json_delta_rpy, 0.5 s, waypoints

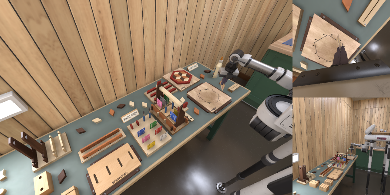R 594 -318 123, 3 -3 -100, -71 -71 0, 0. Base. Camera 258 570 809, 58 -37 -72, -57 -82 -4

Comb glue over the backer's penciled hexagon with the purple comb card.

{"arm": {"position": {"x": -24.0, "y": -117.4, "z": -7.2}, "rotation": {"roll": -1.9, "pitch": -2.0, "yaw": -36.3}}, "base": {"forward": -0.1, "left": 0.1, "turn_left": 0.0}}
